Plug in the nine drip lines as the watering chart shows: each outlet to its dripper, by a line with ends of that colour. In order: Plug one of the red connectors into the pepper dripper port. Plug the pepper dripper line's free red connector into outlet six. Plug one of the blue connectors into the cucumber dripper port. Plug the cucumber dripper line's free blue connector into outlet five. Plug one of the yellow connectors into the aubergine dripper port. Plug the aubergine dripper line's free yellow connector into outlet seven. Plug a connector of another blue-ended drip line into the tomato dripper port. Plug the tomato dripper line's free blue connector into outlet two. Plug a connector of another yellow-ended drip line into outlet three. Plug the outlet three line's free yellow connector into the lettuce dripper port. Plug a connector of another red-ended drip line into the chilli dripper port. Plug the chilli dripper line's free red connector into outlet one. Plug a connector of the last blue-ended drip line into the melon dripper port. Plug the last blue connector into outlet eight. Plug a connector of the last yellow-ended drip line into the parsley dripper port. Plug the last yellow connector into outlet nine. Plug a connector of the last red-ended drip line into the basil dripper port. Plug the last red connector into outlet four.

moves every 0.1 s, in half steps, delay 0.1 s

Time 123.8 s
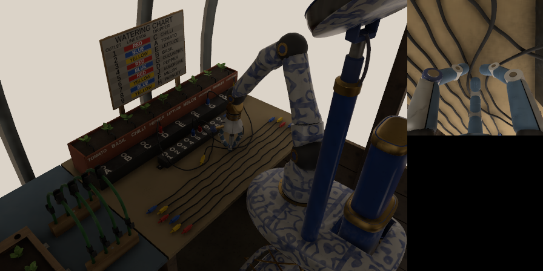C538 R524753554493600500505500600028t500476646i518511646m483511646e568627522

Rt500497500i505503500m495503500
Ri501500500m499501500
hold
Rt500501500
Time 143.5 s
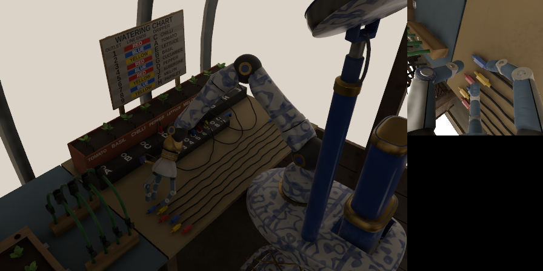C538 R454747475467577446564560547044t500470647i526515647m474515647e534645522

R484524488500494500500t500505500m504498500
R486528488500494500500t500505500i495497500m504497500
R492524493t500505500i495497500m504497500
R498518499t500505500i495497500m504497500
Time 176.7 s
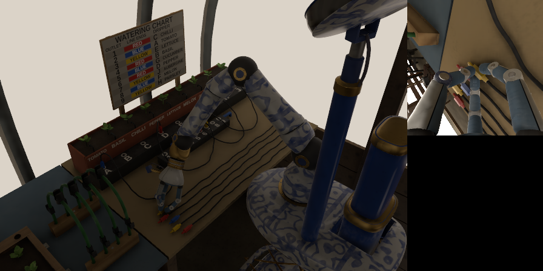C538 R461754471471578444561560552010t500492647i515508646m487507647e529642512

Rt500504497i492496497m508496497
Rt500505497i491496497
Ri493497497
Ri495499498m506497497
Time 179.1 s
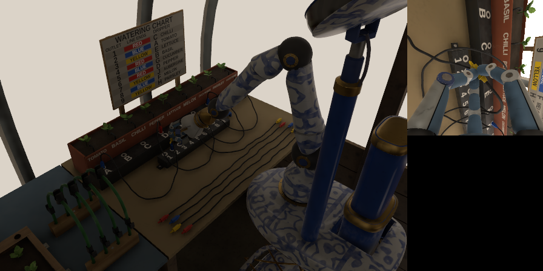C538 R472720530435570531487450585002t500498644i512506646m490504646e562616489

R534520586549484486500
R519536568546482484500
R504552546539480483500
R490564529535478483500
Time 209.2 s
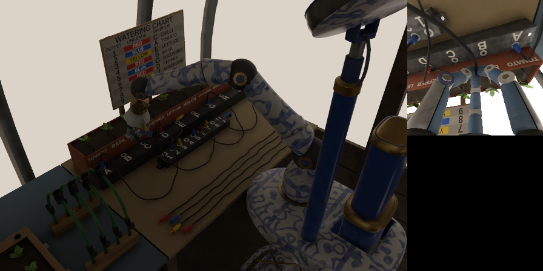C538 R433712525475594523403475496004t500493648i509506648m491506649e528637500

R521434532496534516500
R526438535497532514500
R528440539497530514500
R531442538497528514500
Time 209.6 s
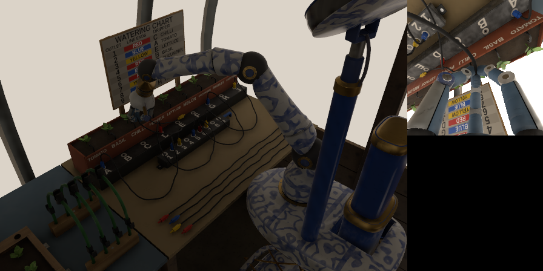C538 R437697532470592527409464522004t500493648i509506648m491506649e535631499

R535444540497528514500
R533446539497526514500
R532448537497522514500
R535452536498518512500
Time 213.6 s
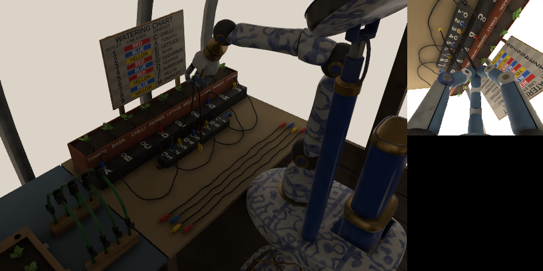C538 R492661529460584536438446557003t500493648i509506648m492507649e589613470

R557518489
R554518494498502496500
R548520500
R540522502497500498500
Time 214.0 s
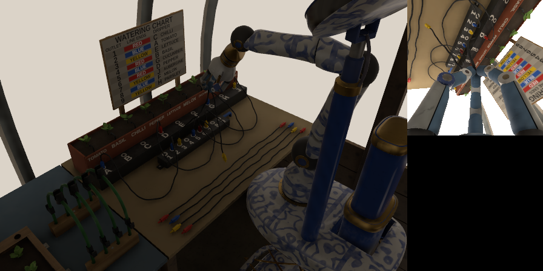C538 R505665526462585536437448558003t500493648i509506647m492507649e599615463

R530526501
R519528499499500497500
R503532495499500497500
R491538488498500496500
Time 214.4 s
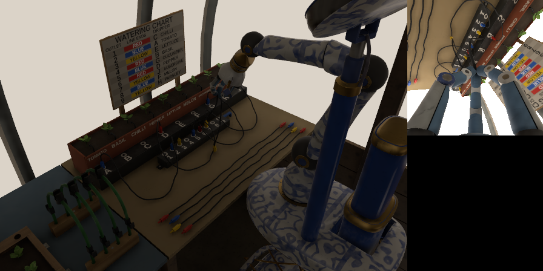C538 R512671526462586534437449559003t500493648i509506647m492507649e603617461

R479542481498500496500
R471544474498500496500
R465544469495500497500
R463546468495500497500
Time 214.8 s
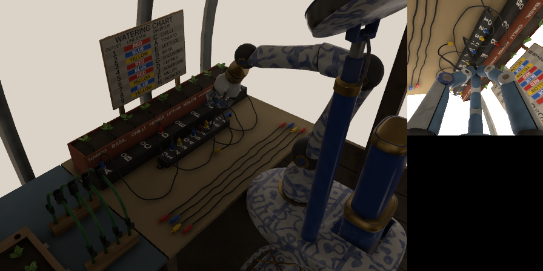C538 R508680522465588533436452559003t500493648i509506647m492507649e600616462

R461550467496500495500
R461552464496500495500
R461556464495500497500
R462560465495500497500
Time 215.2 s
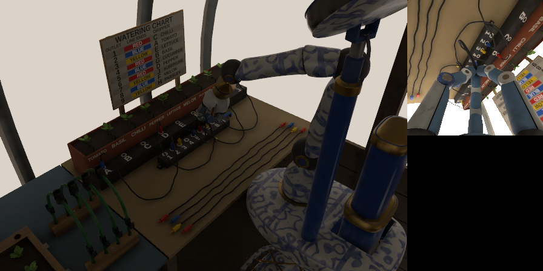C538 R499691514469590530434456561003t500493648i509506647m492507649e592614467

R461564464495498497500
R459566463495498497500
R459566463496500495500
R461568464496500495500
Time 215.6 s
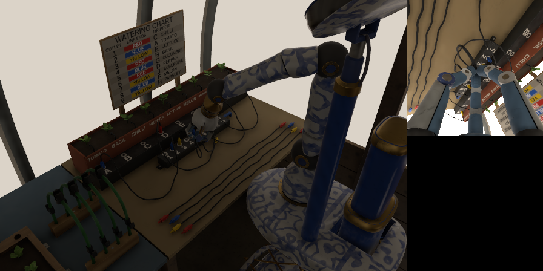C538 R491706506471592527433460562003t500493648i509506647m492507649e580613474

R462568465495500497500
R464566466495500497500
R465564469495498497500
R467564472495498497500
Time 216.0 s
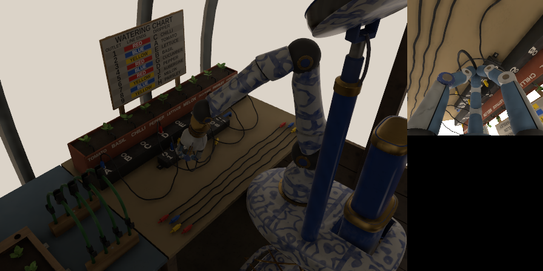C538 R482721498475594524432465564003t500493648i509506647m492507649e564615484

R473562475497500498500
R474560476497500498500
R475560479496500495500
R475560479
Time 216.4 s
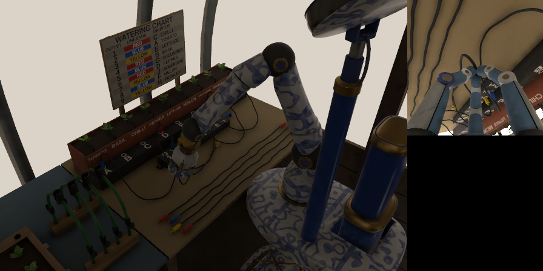C538 R476735492478595521430469565003t500493648i509506647m492507649e549621488

R477552480497500498500
R480542482497500498500
R488532489
R492520491
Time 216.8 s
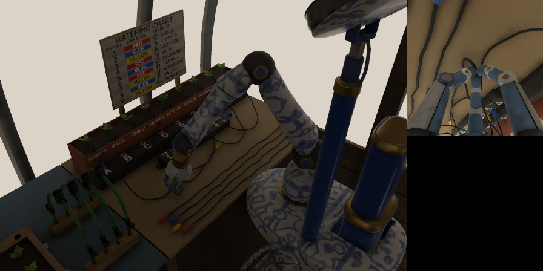C538 R471747488481596519430473566003t500493648i509506647m492507649e537627490

R498508496498500499500
R500502500
hold
hold
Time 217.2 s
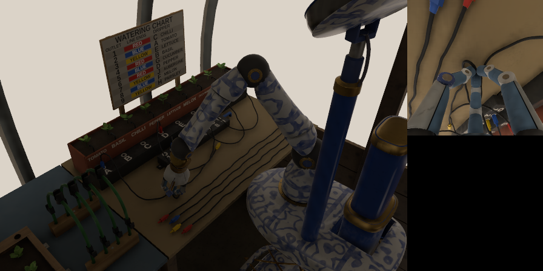C538 R470750487481597518429474566003t500493648i509506647m492507649e534629490

hold
hold
Rt500506495i492494494m509493493
Rt500492498i504501498m496501497
Rt500480499i515508499m485507498
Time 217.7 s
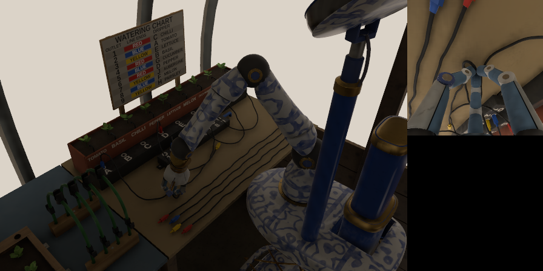C538 R470750487481597518429474566003t500493648i509506647m492506648e534629490

Rt500478499i517510500m482510499
Rt500481500m482510501
Rt500492500m491505501
Rt500499500m497501500
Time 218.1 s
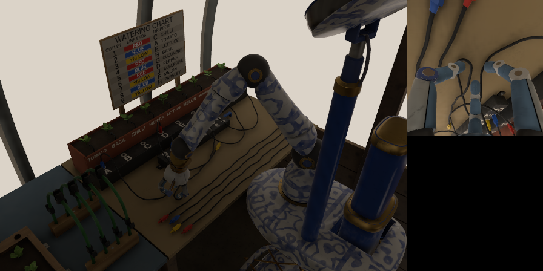C538 R470750487481597518429474566040t500471646i524514646m476514646e534629490

hold
R500500500500498500500m501499500
R500500500500496500500
R500500500501492498500
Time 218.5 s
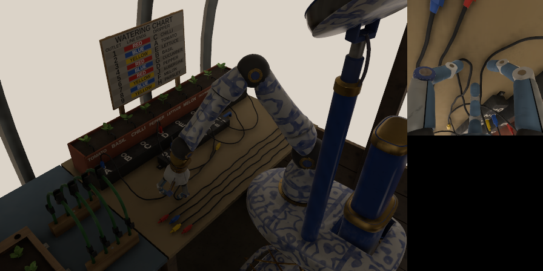C538 R470750487481597518429474565045t500470646i526515647m474515646e534629490

R500498500501490494500
R500492500502488492500
R500484500504484493500
R500470500507484495500
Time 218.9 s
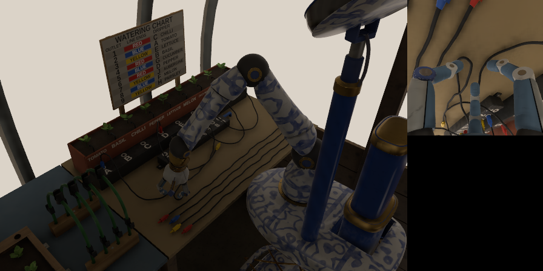C538 R470749487483597518422476558045t500470646i526515647m474515647e534629491

R500456500508484493500
R501446503511484493500
R505442507511482493500
R514448520514476487500
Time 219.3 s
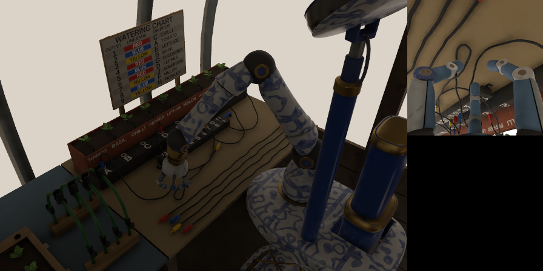C538 R470739487485596523414476546045t500470646i526515647m474515647e538627490

R523460536516470479500
R533476551518464473500e512496519
R542490568519460467500
R547496575517460461500
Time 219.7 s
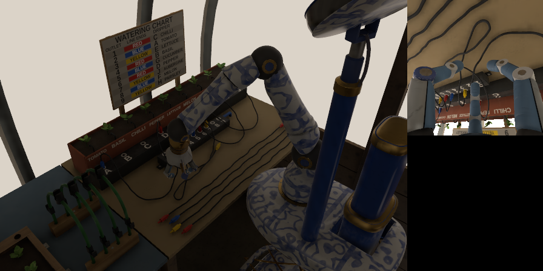C538 R476731497494594532403487520045t500470646i526515647m474515647e543624492

R549498576516464461500
R550500579513466461500
R551500580510468462500
R551500580506468462500
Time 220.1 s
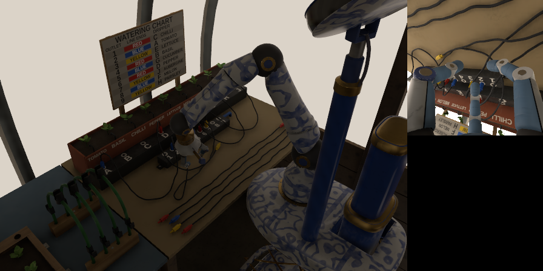C538 R487731514511590542402516492045t500470646i526515647m474515647e544624496

R550500579501470462500
R548504578497470461500
R544512576494470462500
R539526573492468461500
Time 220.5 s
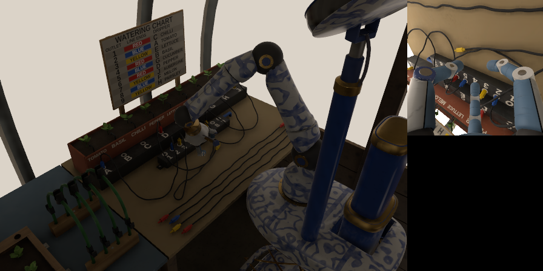C538 R499731532525585546415542469045t500470646i526515647m474515647e546625502

R533542567491464463500
R526548559491466467500
R520548546491470472500e480536544
R514540533493476480500
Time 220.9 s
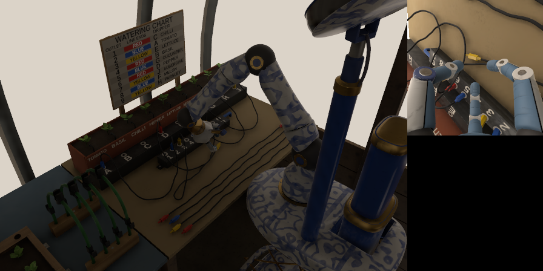C538 R506740546536580548440559446045t500470646i526515647m474515647e542631511

R506528522495484488500
R504512509497492494500
hold
R500500500
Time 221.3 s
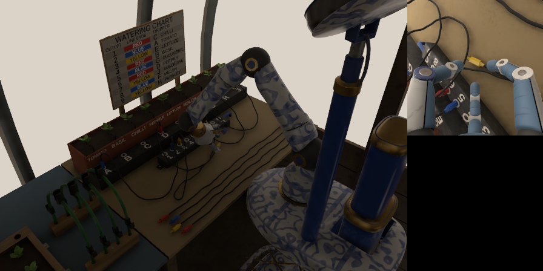C538 R508745550538579548451561438045t500470646i526515647m474515647e539636517

hold
R500500500t500501500i499499500m501499500
R502502504502494501500t500507500i494496500m504498500
R507506508504488505500t500510500i491495500
R512508511505484507500t500504500i496498500m504498500
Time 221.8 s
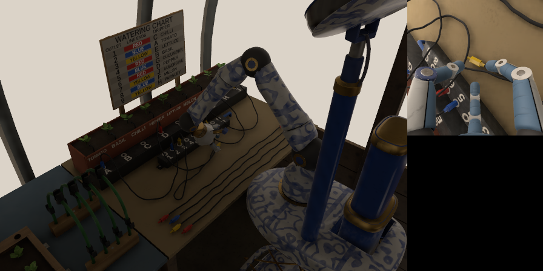C538 R508746551535579550453562437039t500473646i524513647m476514647e540636517

R514510515506478510500t500504500i496498500m504498500
R513514517506474510500m504498500
R513514517506474510500t500501499i498499499m502499499
R513514514504480509500t500505498i493496497m506496497
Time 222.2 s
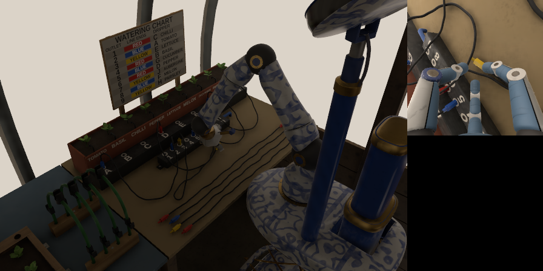C538 R510749555520578559459561432028t500479646i519511647m480512647e543633515

R508516509503488506500t500500501i499500500m501500500
R505518507502494504500t500503500i496498499m504498499
R502520504t500504499i494497498m506496498
R502516504t500499500i502501501m499500501
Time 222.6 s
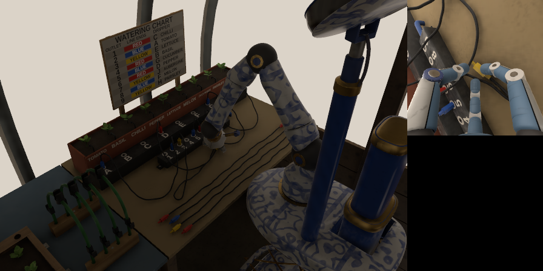C538 R512752557512578562463561430021t500481646i515509645m484510645e544632515

R501512503
hold
R500502500m497502502
Rm497502502
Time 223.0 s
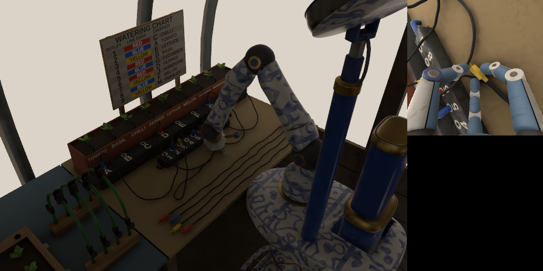C538 R512755557512578562463561430023t500480646i516509646m483509646e543634517

Ri502502501
Ri503502501m498503501
Rt500501500i501501501m500501501
Rt500504500i497499501m504499500
hold
Rt500504500i496498500m505498500
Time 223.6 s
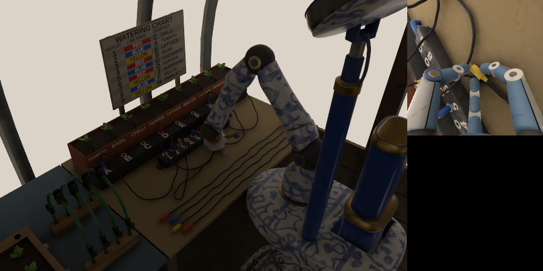C538 R512755557512578562463561430020t500482646i515508646m484508647e543634517

Rt500504500i496498500m505498500
Rt500504500i498499500
Rt500504501i500501500m500501500
Rt500504500
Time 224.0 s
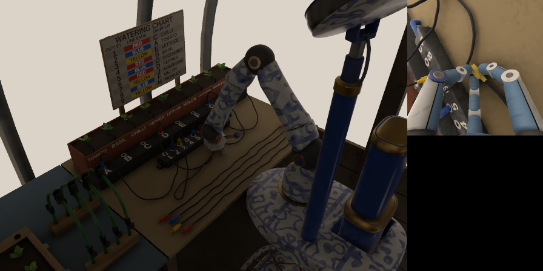C538 R512755557512578562463561430013t500487646i514507647m487506647e543634517

Rt500505500i500501499
Rt500505500
Rt500505500
Rt500501499i498499499m503500499
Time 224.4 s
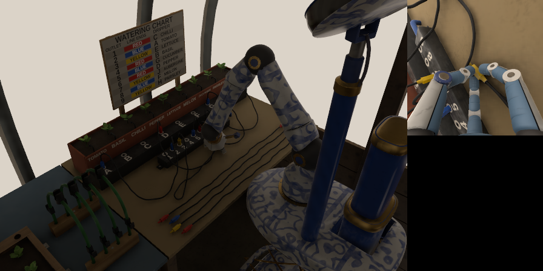C538 R512755557512578562463561430011t500492647i514508646m486506647e543634517

Rt500506497i492496497m509496496
hold
hold
Rm507498497
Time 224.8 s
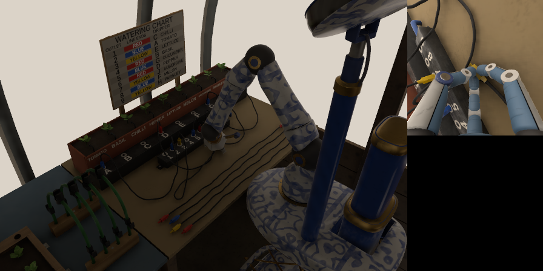C538 R512755557512578562463561430004t500494646i511505645m488505646e543634517

Ri495498498
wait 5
R497498494
R496496486
R497492485t500504498i493498497m508497497
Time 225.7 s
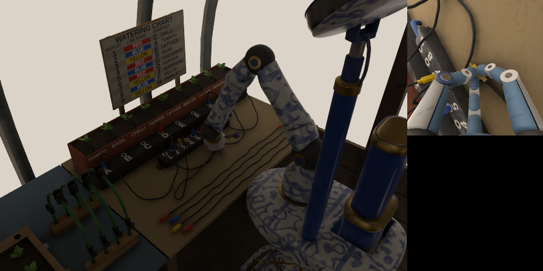C538 R512754557512578562463561430004t500495646i511505646m489505646e543634516

R497486485t500505497i492497496m509497496
R496476482498500503500t500506497i491496495m510496495
R495466481496500507500t500506497i490495495m511495494
R489454487493504517500t500506496i489495494m512495493
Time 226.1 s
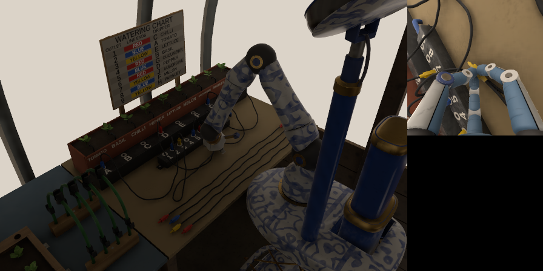C538 R511751553511578561462560430003t500496645i511505646m489505646e544631514

R480448498490510526500t500507496i488494493m513494493
R473446515488514537500t500508495i487494492m514494492
R467444530485518547500i486493491m515493491
R467444534482520552500t500509495i485492491m516493491
